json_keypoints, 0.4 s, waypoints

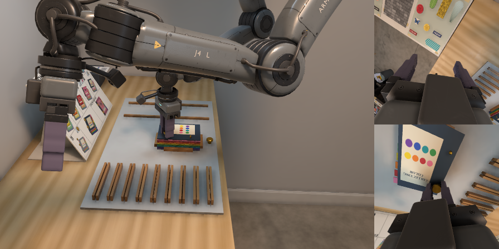R 248 -185 893, 0 0 -100, -6 100 0, 24. L 634 266 1177, 25 28 -93, -12 -94 -31, 94. Base. Camera 657 779 1496, -39 -78 -48, -90 43 4
{"right": {"points": [247.9, -185.8, 1013.3, 248.9, -207.2, 893.2, 246.2, -163.7, 893.4]}, "left": {"points": [604.6, 232.9, 1288.2, 627.8, 212.2, 1159.0, 641.1, 319.7, 1194.5]}, "base": [0.0, 0.0, 0.000]}

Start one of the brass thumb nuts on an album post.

{"right": {"points": [248.2, -185.1, 1013.4, 249.9, -212.1, 893.3, 246.5, -157.6, 893.5]}, "left": {"points": [605.0, 233.4, 1288.3, 628.2, 212.7, 1159.1, 641.5, 320.3, 1194.6]}, "base": [0.0, 0.2, 0.000]}
